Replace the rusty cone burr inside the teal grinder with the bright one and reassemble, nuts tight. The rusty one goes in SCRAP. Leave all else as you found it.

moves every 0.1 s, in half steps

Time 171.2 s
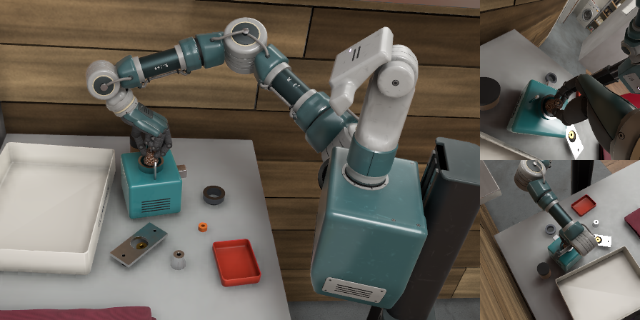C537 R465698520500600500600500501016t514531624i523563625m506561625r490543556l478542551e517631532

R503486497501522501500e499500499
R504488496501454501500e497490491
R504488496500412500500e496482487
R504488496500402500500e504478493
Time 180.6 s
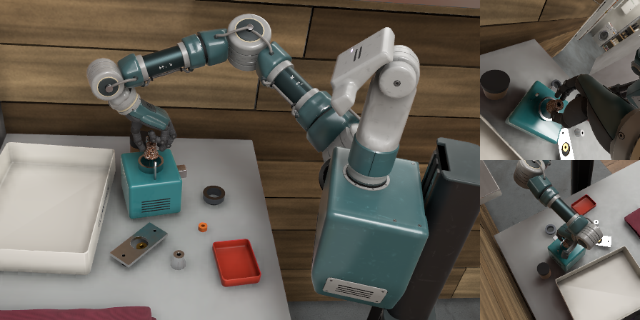C537 R466694520500600500594500533029t515524624i524568625m507569625r490540566l478539559e518629532

Rt500510500i500496500m500490500
Rt500506500i500496500m500495500
Rt500497500i500496500m500496500
Rt501512496i499494498m499495497r500500499l501500499
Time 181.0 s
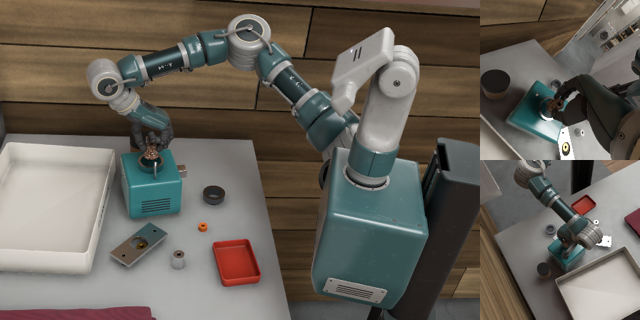C537 R466694520500600500594500533020t515527625i524562625m507562625r490540566l478539559e518629531

Rt502526491i498489496m499489495r500500497l501500497
Rt504537484i497486494m499485492
Rt504535485r500500497
Ri498484494m499483492r500500497l501500498
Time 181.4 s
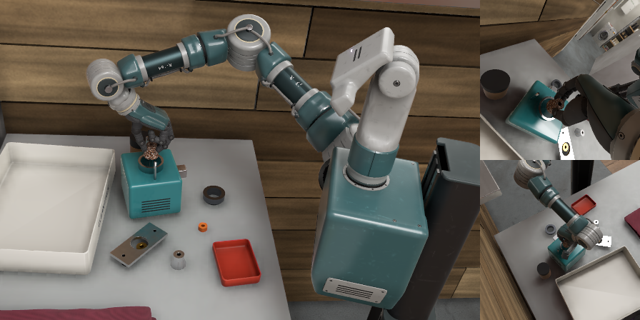C537 R466694520500600500594500533016t515531624i523561625m506562625r490540563l479539557e518629531

Rl501501498
Rr500500497l500500498
Rl500500498
Rr500501497l500500498
hold
Rt504534485r500501498l500501498
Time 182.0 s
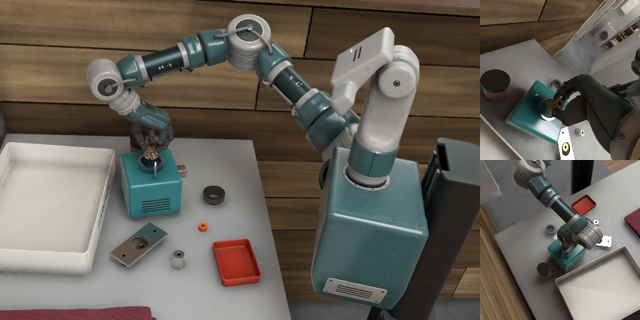C537 R466694520500600500594500533015t515531624i524561625m505561625r490541558l479540552e518629531

hold
Rr500501498
R503498497500480500500
R503496497499444501500
R504496496499416501500
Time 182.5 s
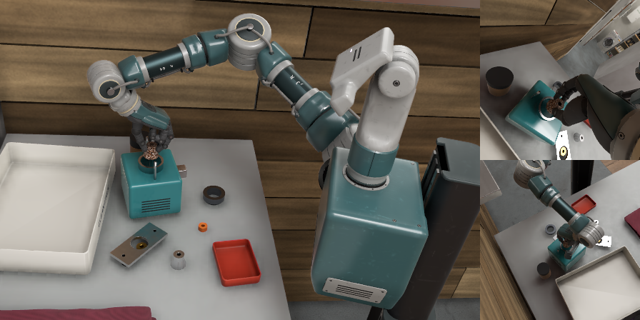C537 R466694520500600500588500547015t515531624i524561625m505561625r490542556l478541551e519628532

R504494496500404503500
R504494496500402503500e534478518
R503492494499402501500
R503492494500442500500
